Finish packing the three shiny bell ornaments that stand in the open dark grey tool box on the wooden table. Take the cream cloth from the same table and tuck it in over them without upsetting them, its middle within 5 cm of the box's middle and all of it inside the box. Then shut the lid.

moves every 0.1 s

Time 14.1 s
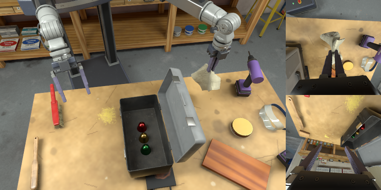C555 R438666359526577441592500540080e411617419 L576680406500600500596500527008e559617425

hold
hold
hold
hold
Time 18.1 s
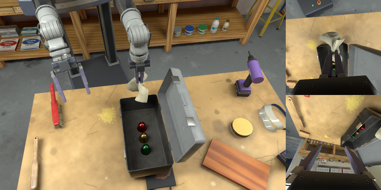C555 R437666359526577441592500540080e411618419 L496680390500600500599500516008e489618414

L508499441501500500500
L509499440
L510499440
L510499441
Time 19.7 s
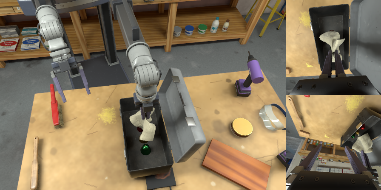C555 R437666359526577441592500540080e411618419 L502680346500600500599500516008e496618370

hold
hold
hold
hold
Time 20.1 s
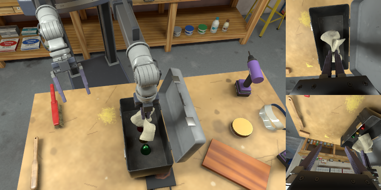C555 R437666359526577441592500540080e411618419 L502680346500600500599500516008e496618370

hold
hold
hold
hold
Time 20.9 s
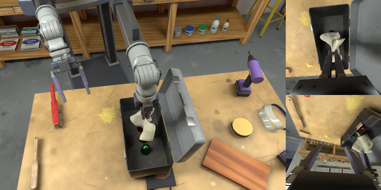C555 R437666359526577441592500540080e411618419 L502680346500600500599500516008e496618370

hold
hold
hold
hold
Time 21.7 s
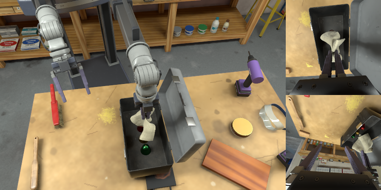C555 R437666359526577441592500540080e411618419 L502680346500600500599500516008e496618370

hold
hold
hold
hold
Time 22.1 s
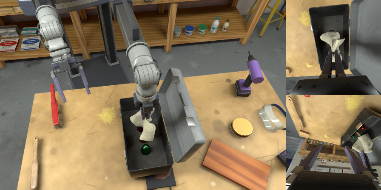C555 R437666359526577441592500540080e411618419 L502680346500600500599500516008e496618370

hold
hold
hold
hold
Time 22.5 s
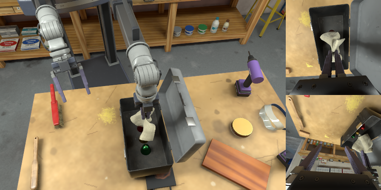C555 R437666359526577441592500540080e411618419 L502680346500600500599500516008e496618370

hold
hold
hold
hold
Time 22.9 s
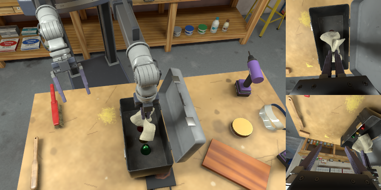C555 R437666359526577441592500540080e411618419 L502680346500600500599500516008e496618370

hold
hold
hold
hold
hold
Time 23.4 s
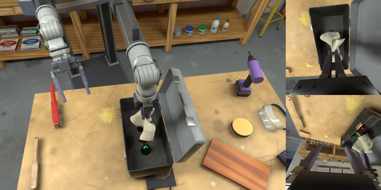C555 R437666359526577441592500540080e411618419 L502680346500600500599500516008e496618370

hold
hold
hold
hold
R500500501 L500500501
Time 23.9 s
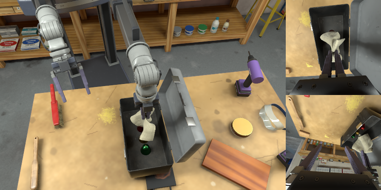C555 R437666359526577441592500540080e411618419 L502680346500600500599500516008e496618370

R500505501e500506500 L500505501e500506500
R500512501e500514500 L500512501e500514500
R500521500e501520499 L500521500e500520500
R500528500e501524497 L500527500e500524499
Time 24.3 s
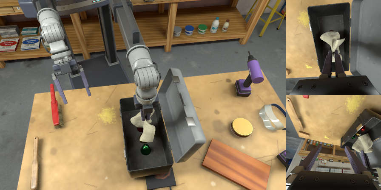C555 R437670359526577441592500540080e411622419 L502685346500600500599500516008e496622370

R500531500e502526496 L500531500e500526500
R500530501e501525497 L500531501e500525500
R500529501e501525499 L500531501e500525500
R500528501e500525500 L500531501e500525500
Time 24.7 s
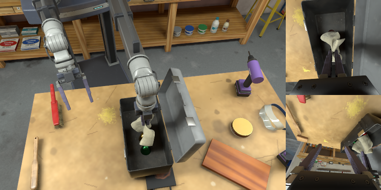C555 R438681359525578443592500540080e412632418 L502695346500600500599500516008e496632370

R500527501e500525500 L500530501e500525500
R500527501e500525500 L500530501e500525500
R500527501e500525500 L500530501e500525500
R500525500e500525501 L500528500e500525500
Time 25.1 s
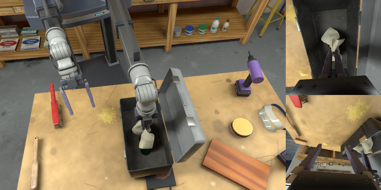C555 R438691359525578442592500540080e412642418 L502705346500600500599500516008e496642370

R500520500e499524503 L500523500e500524500
R499511500e499515503 L499514500e500515500
R499503501 L499504501
hold
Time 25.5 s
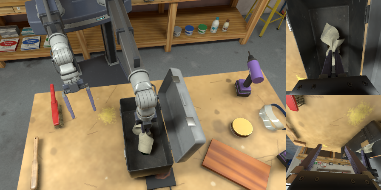C555 R437696359526576441592500540080e411648419 L502711346500600500599500516008e496648370

hold
hold
hold
L500499501500500500509
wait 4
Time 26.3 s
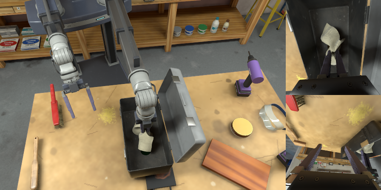C555 R437696359526577441592500540080e411648419 L502711346500600500599500516016e496648370

L500499500
hold
hold
hold
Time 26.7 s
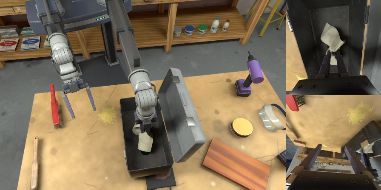C555 R437696359526577441592500540080e411648419 L502711346500600500599500516017e496648370

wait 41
L500499501500500500511
hold
hold
hold
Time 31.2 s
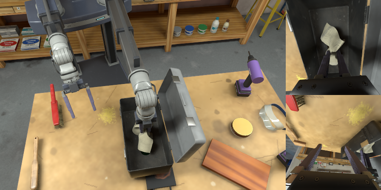C555 R437696359526577441592500540080e411648419 L502711346500600500599500516026e496648370

hold
hold
L500499500500500500515
hold
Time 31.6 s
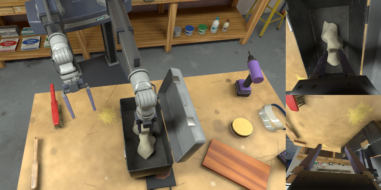C555 R437696359526577441592500540080e411648419 L502711346500600500599500516037e496648370

hold
hold
L500499501500500500519
hold
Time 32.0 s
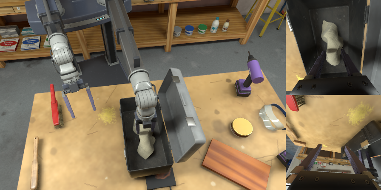C555 R437696359526577441592500540080e411648419 L502711346500600500599500516056e496648370

hold
hold
L500499501500500500519
hold
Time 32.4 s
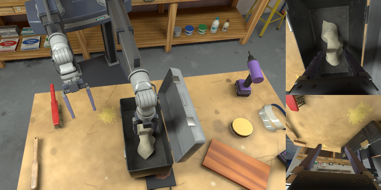C555 R437696359526577441592500540080e411648419 L502711346500600500599500516075e496648370

hold
hold
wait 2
L499498502496500499500
L498498504491499499500
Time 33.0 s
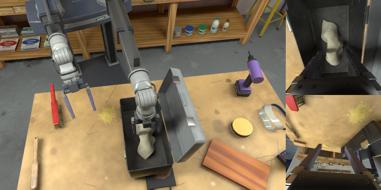C555 R437696359526577441592500540080e411648419 L502711346501600498599500516080e496648371

L497496511485498498500
L497493518482498498500
L495490527480498498500
L494487533479498498500
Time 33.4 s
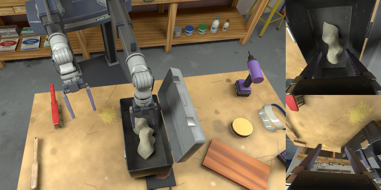C555 R437696359526577441592500540080e411648419 L501709354503597474598502519080e492648390

L494484539479497499500
L494481543479497499500
L495479548479497500500
L496477551480497500500
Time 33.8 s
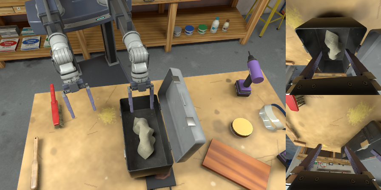C555 R437696359526577441592500540080e411648419 L498702370506586449597506522080e488648422

L499476553481496501500
L504476552482495501500
L511476549484495501500
L518478543485496501500
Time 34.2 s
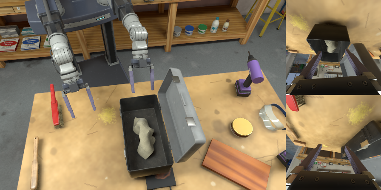C555 R437696359526577441592500540080e411648419 L501693390508572431596513525080e486648453

L528479535487496500500
L536479526488495499500
L543479516488495499500
L546478507488496499500
